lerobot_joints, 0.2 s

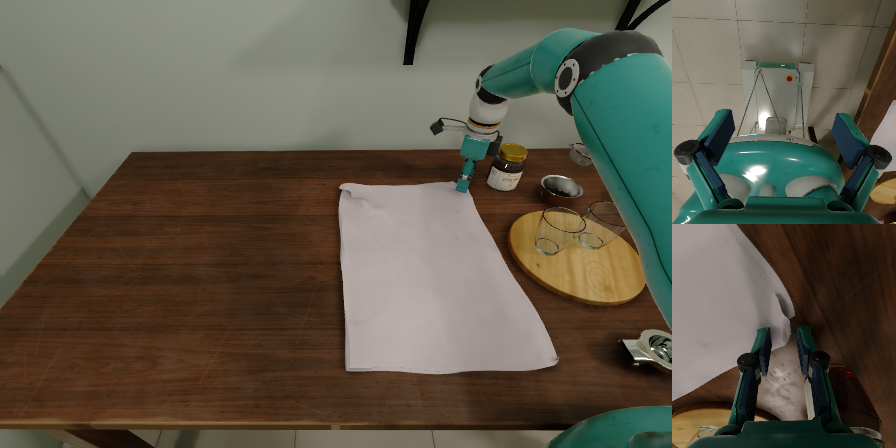R joints 90 47 53 1 61 -63, 57 -784 21, 1 0 -100, -47 -88 0, 27. L joints -37 36 91 -17 67 46, 437 -36 232, 0 0 -100, 0 -100 0, 96. Torso joints 503. Camera 357 -134 506, 1 -72 -69, -100 0 -1
{"right_j1.pos": 90.5, "right_j2.pos": 46.5, "right_j3.pos": 52.8, "right_j4.pos": 0.5, "right_j5.pos": 60.7, "right_j6.pos": -62.8, "right_grip.pos": 28, "left_j1.pos": -37.4, "left_j2.pos": 35.7, "left_j3.pos": 90.7, "left_j4.pos": -17.2, "left_j5.pos": 67.1, "left_j6.pos": 46.0, "left_grip.pos": 100, "t1.pos": 503.2}

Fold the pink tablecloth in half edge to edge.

{"right_j1.pos": 90.7, "right_j2.pos": 47.8, "right_j3.pos": 49.9, "right_j4.pos": 0.6, "right_j5.pos": 62.2, "right_j6.pos": -63.1, "right_grip.pos": 29, "left_j1.pos": -37.4, "left_j2.pos": 35.7, "left_j3.pos": 90.7, "left_j4.pos": -17.2, "left_j5.pos": 67.1, "left_j6.pos": 46.0, "left_grip.pos": 100, "t1.pos": 503.2}
